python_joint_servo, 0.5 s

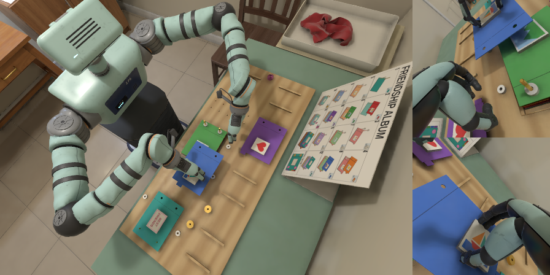R joints 100 63 -67 121 91 -103 114, 557 -118 868, 1 0 -100, 100 0 1, 51, tips 13 7 104, 18 70 105, 3 70 105. L joints 110 61 -85 92 128 -55 -6, 605 81 854, -1 0 -100, -36 93 0, 15, tips 14 -20 91, 14 -59 92, 5 -37 62. Torso joints 103. Base. Camera 739 -164 1551, -29 24 -93, 84 53 -13
right.servo_j([1.741, 1.106, -1.169, 2.117, 1.591, -1.791, 1.982])
right.gripper.move(0.051)
right.move_thumb(0.013, 0.007, 0.104)
right.move_index(0.018, 0.070, 0.105)
right.move_middle(0.003, 0.070, 0.105)
left.servo_j([1.914, 1.067, -1.487, 1.607, 2.236, -0.962, -0.112])
left.gripper.move(0.015)
left.move_thumb(0.014, -0.020, 0.091)
left.move_index(0.014, -0.059, 0.092)
left.move_middle(0.005, -0.037, 0.062)
torso.move(0.103)
base.move(0.000, 0.000, 0.000)

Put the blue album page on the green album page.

right.servo_j([1.904, 0.941, -1.258, 2.176, 1.724, -1.946, 2.287])
right.gripper.move(0.036)
right.move_thumb(0.013, 0.025, 0.102)
right.move_index(0.017, 0.057, 0.104)
right.move_middle(0.003, 0.063, 0.104)
left.servo_j([1.881, 1.041, -1.443, 1.550, 2.305, -1.024, -0.236])
left.gripper.move(0.016)
left.move_index(0.014, -0.058, 0.092)
